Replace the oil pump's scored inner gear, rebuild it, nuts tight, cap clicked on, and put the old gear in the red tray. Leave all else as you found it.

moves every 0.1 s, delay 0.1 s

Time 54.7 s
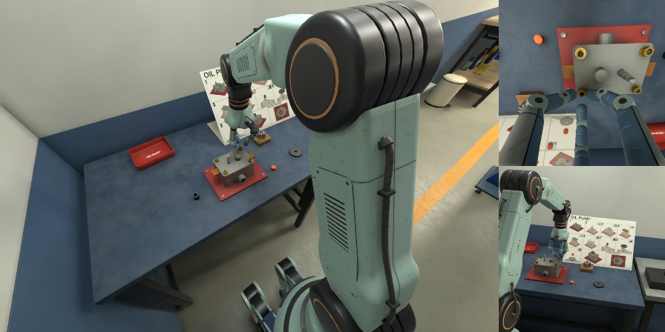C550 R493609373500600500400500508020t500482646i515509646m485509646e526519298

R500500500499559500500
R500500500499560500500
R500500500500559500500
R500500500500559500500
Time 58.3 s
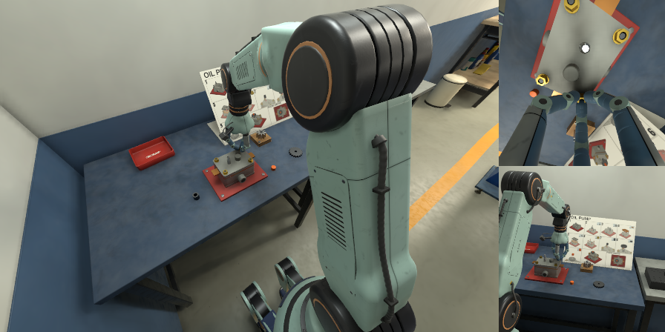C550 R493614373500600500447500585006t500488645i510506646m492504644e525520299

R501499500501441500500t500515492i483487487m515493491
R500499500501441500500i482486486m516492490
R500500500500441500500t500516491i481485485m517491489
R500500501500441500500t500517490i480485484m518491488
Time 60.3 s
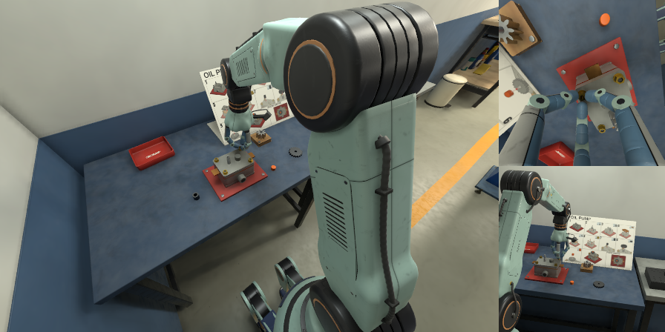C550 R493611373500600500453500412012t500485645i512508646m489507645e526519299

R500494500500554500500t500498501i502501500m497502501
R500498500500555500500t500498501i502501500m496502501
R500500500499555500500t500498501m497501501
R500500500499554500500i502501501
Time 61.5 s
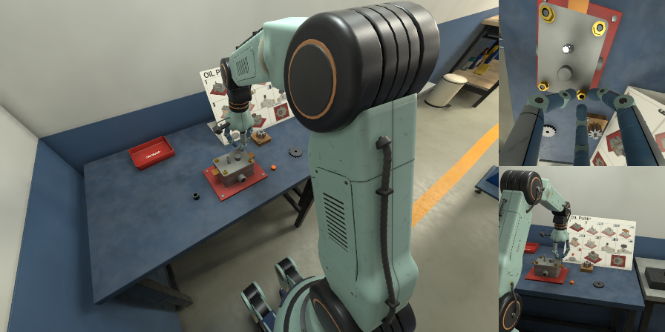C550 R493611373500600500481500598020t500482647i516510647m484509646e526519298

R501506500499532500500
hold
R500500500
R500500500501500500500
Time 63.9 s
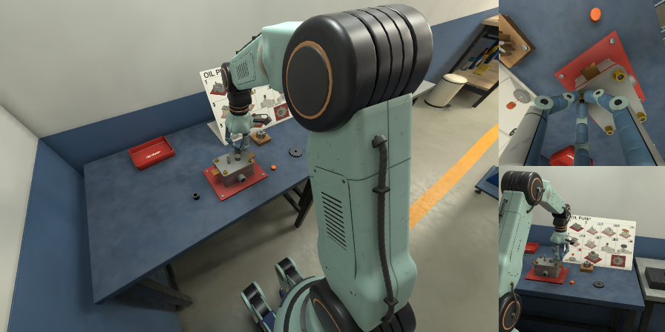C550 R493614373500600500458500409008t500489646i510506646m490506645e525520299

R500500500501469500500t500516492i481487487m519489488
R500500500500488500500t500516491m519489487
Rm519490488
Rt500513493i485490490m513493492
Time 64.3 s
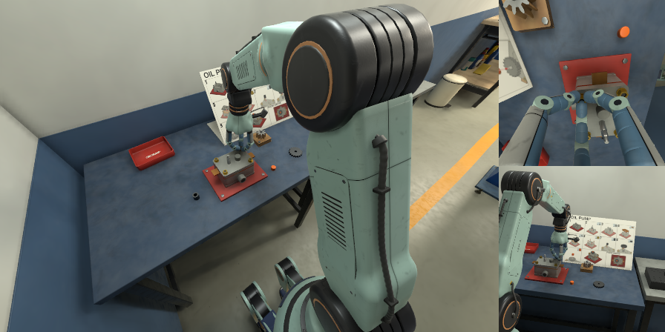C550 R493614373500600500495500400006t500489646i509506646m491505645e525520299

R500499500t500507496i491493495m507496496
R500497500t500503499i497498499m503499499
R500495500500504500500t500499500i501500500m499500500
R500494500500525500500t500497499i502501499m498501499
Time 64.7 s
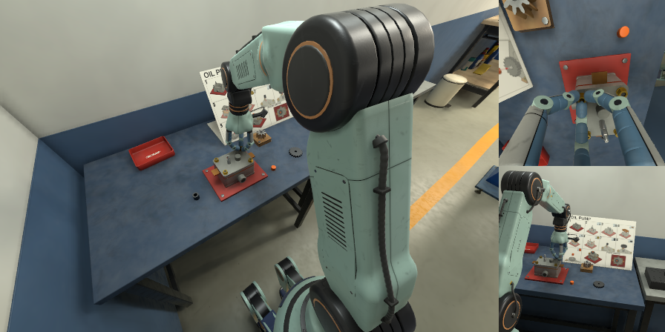C550 R493613373500600500494500400009t500487647i511507647m490505646e525520299

R500493500500547500500t500497499i502501499m498501499
R500492500500557500500
R500491500499560500500t500498501i502501501m498501501
R500494500499559500500t500498501i502501501m498502502
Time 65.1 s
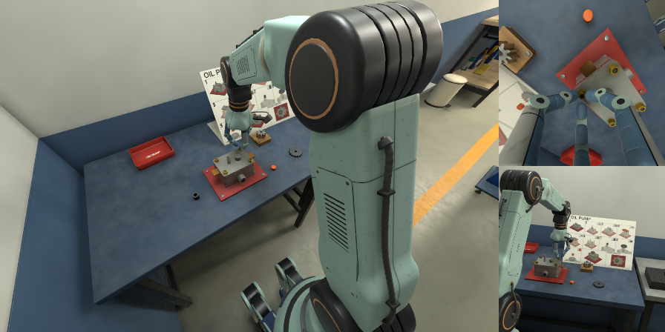C550 R493610373500600500440500420013t500485646i513508646m488506645e526519298

R500498500499559500500
R500500500499559500500m498501501
R500500500500560500500i501500500m499501500
R500500500500559500500
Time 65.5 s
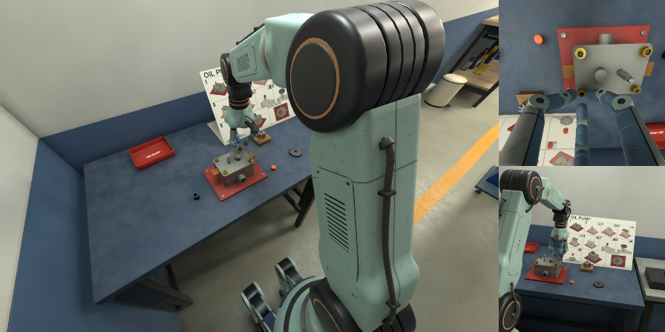C550 R493609373500600500400500508018t500483647i514509647m486508647e526519298

R500500500499560500500
R500500500499560500500
R500500500499559500500
R500500500500558500500
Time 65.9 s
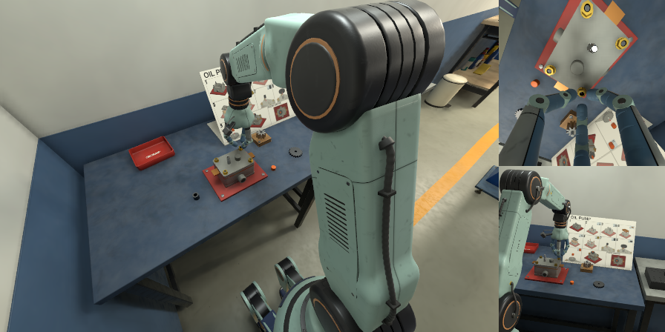C550 R493608373500600500444500583019t500483647i515508647m485509646e526519298

R500500501500559500500
R500500500499559500500
R500500500499560500500
R500500500500559500500
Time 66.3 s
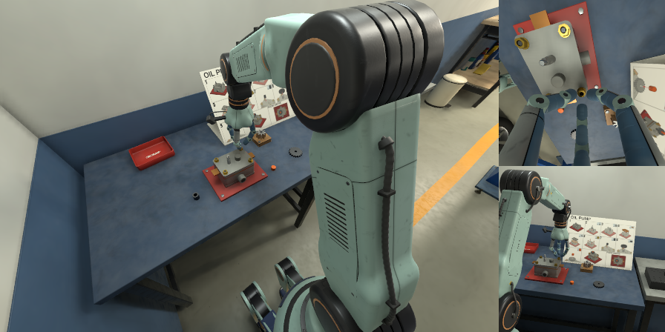C550 R493608373500600500519500598019t500483647i515508647m485509646e526519298

R500500500500559500500
R500500500500560500500
R500501500499560500500
R500505500499560500500
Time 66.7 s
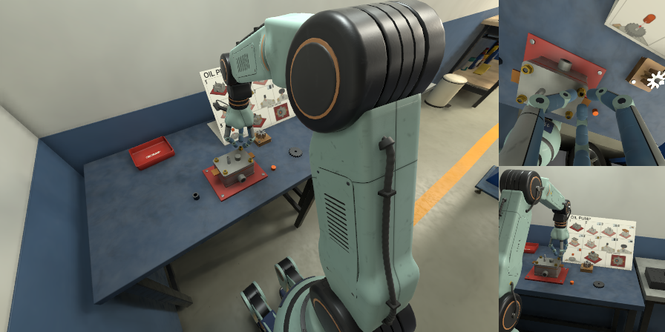C550 R493609373500600500593500537019t500483647i515508647m485509646e526519298

R500510500500560500500
R500512500500559500500
R500510500500554500500
R500506499499534500500
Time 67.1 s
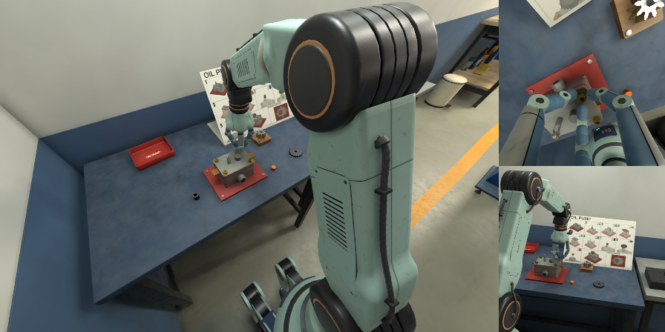C550 R493613373500600500587500451019t500483647i515508647m485509646e526519299

R500502500500513500500
hold
R500499500
hold
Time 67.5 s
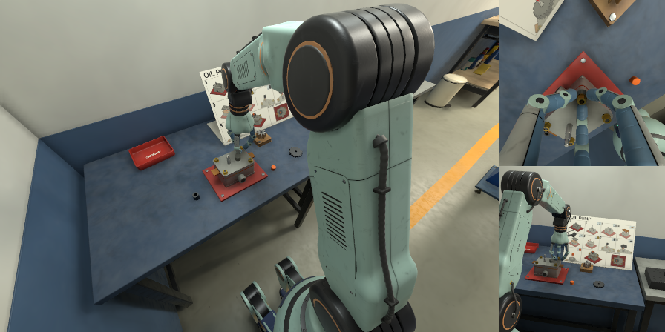C550 R493614373500600500575500434019t500483647i515508647m485509646e525520299

hold
R500500500500498500500t500505500i495497500m504498500
R500500500500492500500
R500500500500473500500t500505500i495497500m504497500
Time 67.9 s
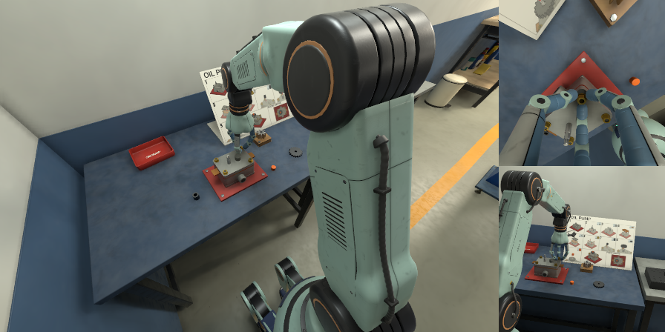C550 R493613373500600500577500436014t500485647i513507647m487508647e525520299

R500500500500454500500t500503500i499500500m504497500
R500500500500446500500t500503498i496497497m504498498
R500501500501444500500t500506496i492495495m508497495
R500501500501443500500t500509495i488492493m512495493
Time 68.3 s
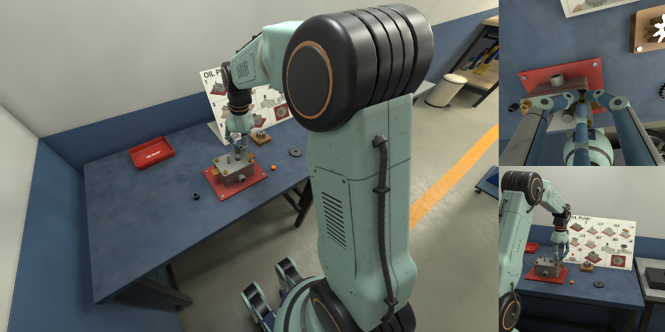C550 R493613373500600500600500498010t500487647i511506647m488506647e525520299

R500500500500444500500i489493494m511495494
R500500500500444500500
R500500500500444500500
R501500500501444500500i490494494
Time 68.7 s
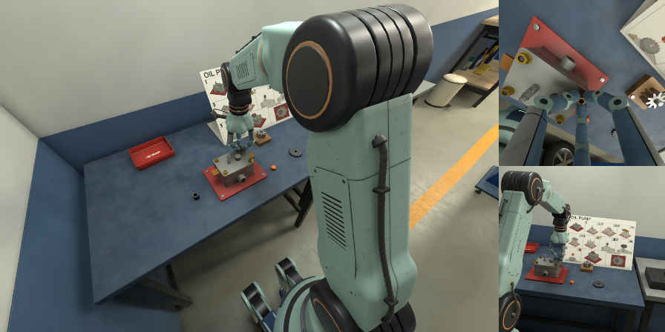C550 R493613373500600500574500567009t500488646i510506646m489506646e525520299

R501500500501444500500
R501499500500443500500
R500498500500443500500
R500498500500443500500
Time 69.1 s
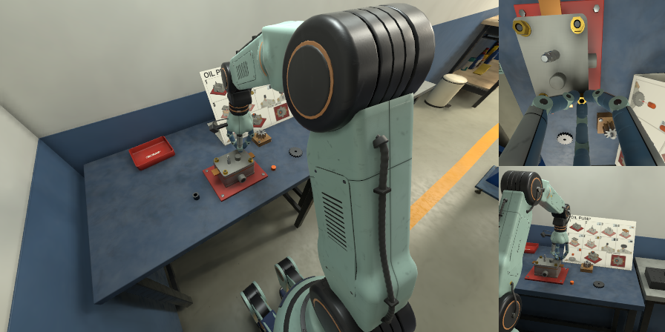C550 R493613373500600500488500599009t500488646i511505646m489506646e525520299

R501498500500443500500
R501498501501444500500
R500498501501444500500
R500498500501443500500
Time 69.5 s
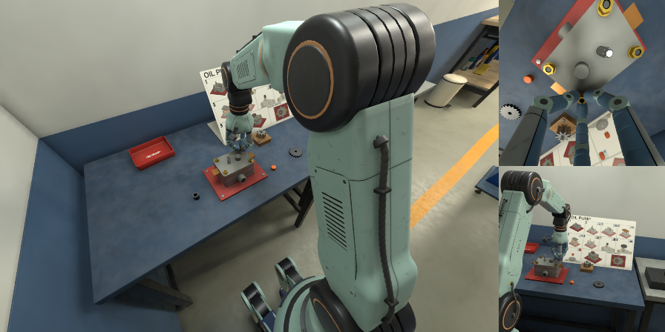C550 R493613373500600500418500557009t500488646i511506646m490507646e526520299

R500498500500443500500
R500498500500443500500
R500500500500444500500
R500501500501444500500
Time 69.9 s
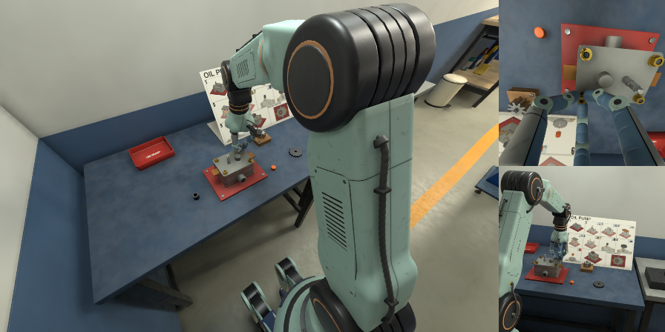C550 R493612373500600500403500475009t500488646i511505646m490507646e525520299

R500501500501444500500
R500500500501444500500
R500500500500443500500i489495494m509493494
R500500500500443500500
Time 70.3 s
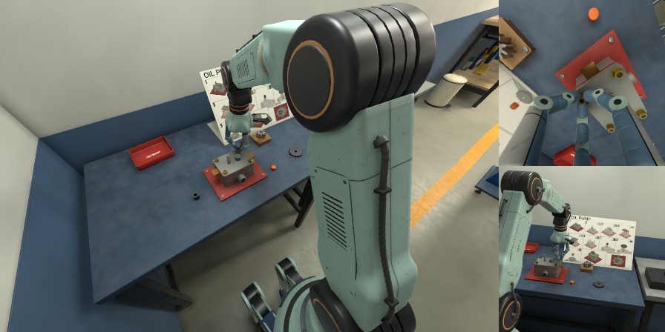C550 R493613373500600500455500411009t500488646i511505646m490507646e525520299

R500500500501448500500
R500500499501468500500
R500500499500488500500
hold
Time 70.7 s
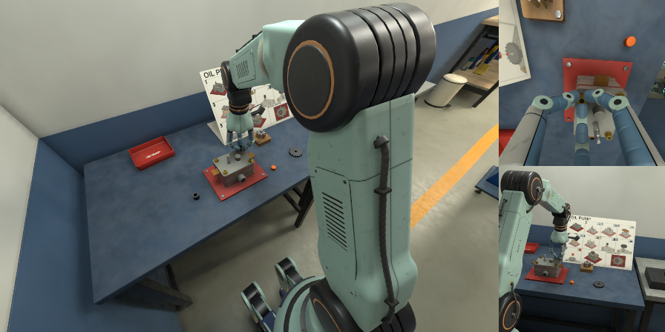C550 R493613373500600500515500401008t500488646i511505646m490506646e525520299

hold
R500498500
R500495500
R500491500
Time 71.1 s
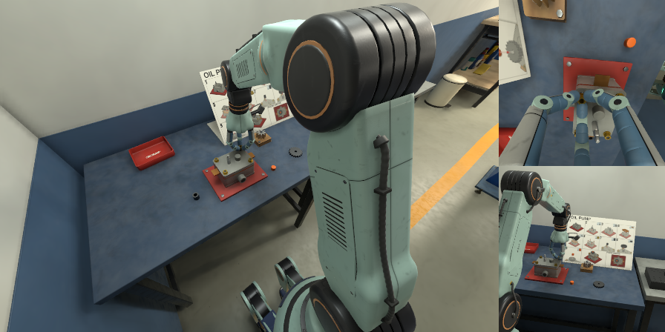C550 R493612373500600500515500401008t500488646i511505646m490506646e525520299

R501489501500503500500
R506489504500516500500
R512491508500532500500
R519494512500543500500
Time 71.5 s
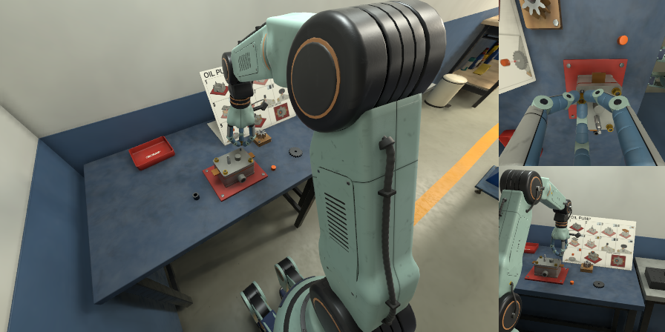C550 R495608374500600500498500400008t500488646i511505646m490506646e526519298

R524499515499550500500
R524507515499553500500
R522515513500553500500
R518521511500553499500
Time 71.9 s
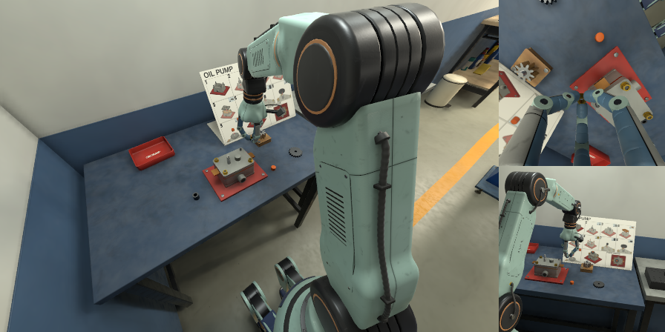C550 R504609380499600500430499429008t500488646i511505646m489506646e528520301

R515525509499553499500
R513528508500553500500
R512528507500553500500
R511526506500553500500
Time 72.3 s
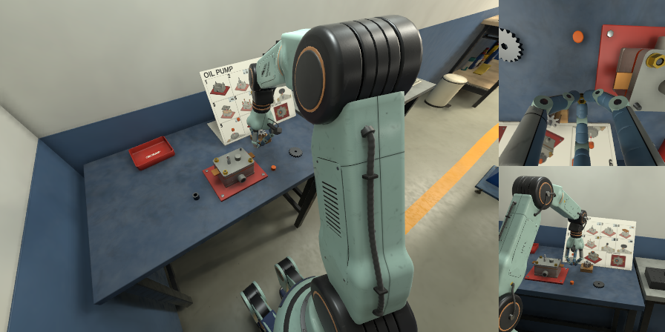C550 R511620384500600500400500501008t500488646i511506646m489506646e529523306

R510523506500550500500
R508519505500541500500
R506516503500529500500
R503513502500516500500
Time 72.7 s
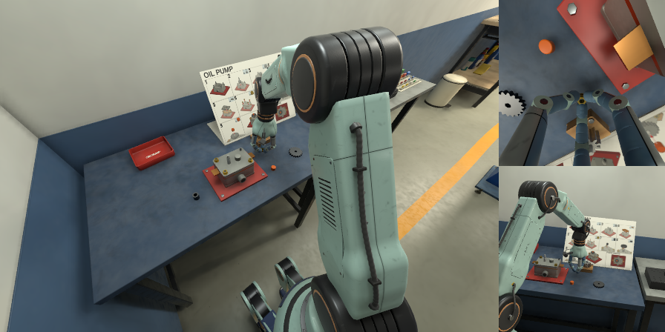C550 R515630386500600500423500563008t500488646i511506646m489506646e529526311

R501512500
R500508500
R500504500
hold
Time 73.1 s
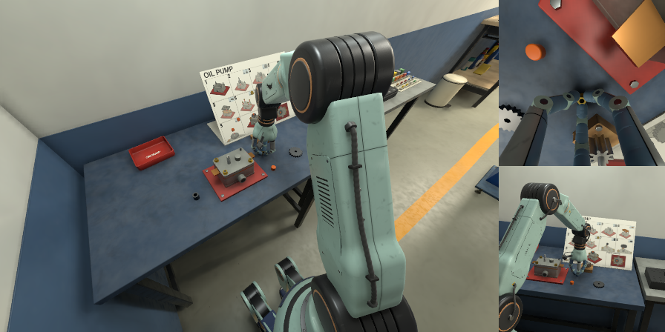C550 R515634387500600500429500570008t500488646i511505646m489506646e529528313

hold
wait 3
Rt500504498i494497497m505497497
Rt500501500i499500500m501500500
Rt500498500i502501500m498501500
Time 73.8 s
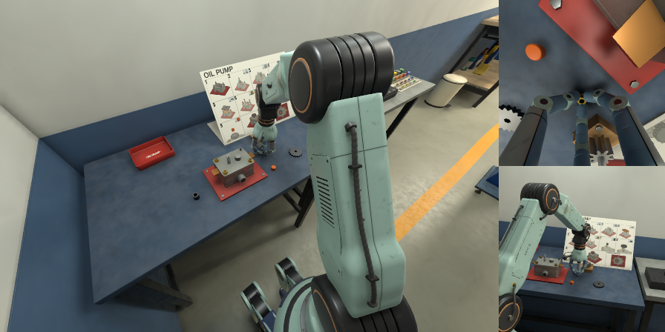C549 R515634387500600500429500570009t500488646i511506646m489507646e529528313

Rt500495500i504502500m497502500
Rt500495500i504502500m496502500
hold
Rt500496501i503502501
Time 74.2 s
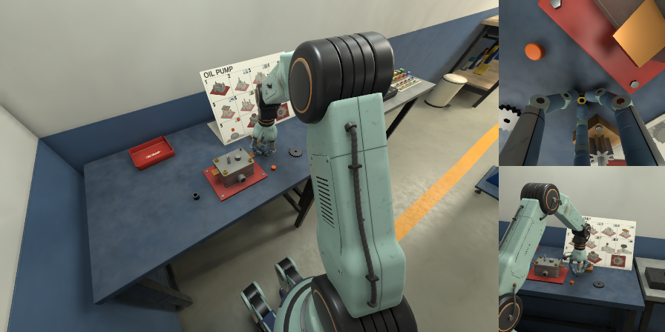C550 R515634387500600500429500570015t500485645i513507646m487508646e529528313

Ri503502501m497501501
R500500500i503502501
R500498500t500497501i503502501
R500494500m498501500
R500489500t500499500m500501500
